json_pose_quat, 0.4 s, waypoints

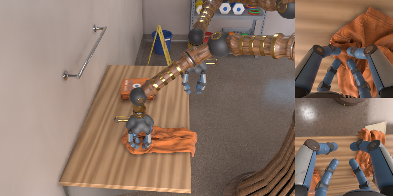R 503 -214 196, 0 14 -99, 72 68 10, 50, tips 0 -35 179, 35 0 179, 0 35 179, -35 0 179. L 769 52 44, 1 0 -100, 70 -72 1, 30, tips 0 24 179, 24 0 179, 0 -25 179, -25 0 179. Base. Camera 642 1136 1080, 6 -82 -57, -100 -6 -3
{"right": {"position": [0.503, -0.214, 0.196], "rotation": [0.027, -0.392, -0.917, -0.065], "gripper": 0.050, "thumb": [0.000, -0.035, 0.179], "index": [0.035, 0.000, 0.179], "middle": [0.000, 0.035, 0.179], "ring": [-0.035, 0.000, 0.179]}, "left": {"position": [0.769, 0.052, 0.044], "rotation": [0.002, 0.926, 0.377, 0.002], "gripper": 0.030, "thumb": [0.000, 0.024, 0.179], "index": [0.024, 0.000, 0.179], "middle": [0.000, -0.025, 0.179], "ring": [-0.025, 0.000, 0.179]}, "base": [0.000, 0.000, 0.000]}

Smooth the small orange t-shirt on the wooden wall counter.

{"left": {"position": [0.770, 0.051, 0.025], "rotation": [0.000, 0.926, 0.377, 0.002], "gripper": 0.029}}
